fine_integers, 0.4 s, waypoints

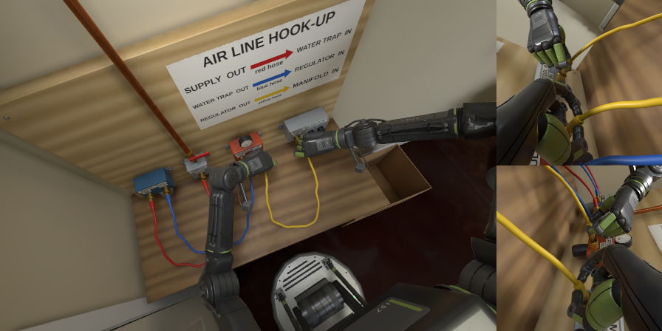R 559 -186 128, 60 6 -80, 12 98 16, 3, tips 18 35 106, 20 59 107, 6 45 62, -10 43 56, -22 42 51. L 574 -30 126, 34 -20 -92, 11 98 -17, 2, tips 15 -35 105, 21 -59 107, 6 -46 62, -11 -43 56, -22 -42 51. Base. Camera 287 105 854, 40 -12 -91, -49 -86 -11
55902,-18623,12842,2131,24900,1558,270,1846,3452,10631,1963,5929,10727,625,4514,6238,-1049,4339,5559,-2205,4178,5074,57434,-3001,12620,1117,27715,-2638,153,1467,-3548,10516,2139,-5850,10747,605,-4552,6250,-1052,-4303,5555,-2216,-4189,5055,0,0,0

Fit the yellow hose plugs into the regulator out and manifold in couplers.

56154,-18741,12829,2144,24829,1570,0,1921,4949,9815,2137,4474,9819,627,4517,6231,-1072,4372,5538,-2160,4175,5071,57895,-3242,12591,1133,27730,-2590,0,1663,-5147,9620,2070,-4557,9943,607,-4561,6252,-981,-4246,5610,-2175,-4186,5044,25,-11,-7
